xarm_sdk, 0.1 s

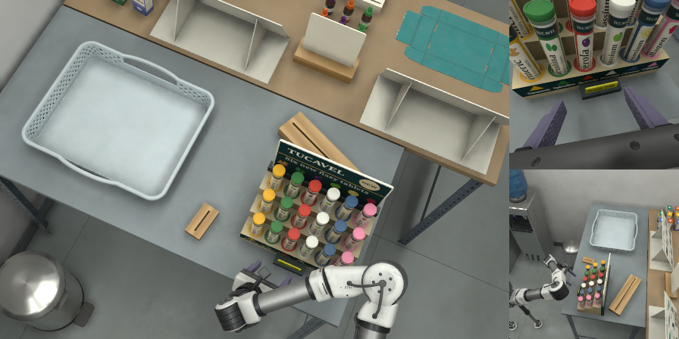R 609 199 959, 66 -38 -65, -31 -93 22, 81. Base. Camera 268 290 2494, 37 1 -93, 20 -98 7
arm.set_servo_cartesian([609.1, 199.2, 959.4, 161.2, -46.8, -4.5])
arm.set_gripper_position(626)
base.move(0.0, 0.0, 0.0)

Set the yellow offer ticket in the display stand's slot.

arm.set_servo_cartesian([625.4, 211.0, 960.7, 162.4, -56.1, -6.0])
base.move(0.1, -0.1, 0.0)
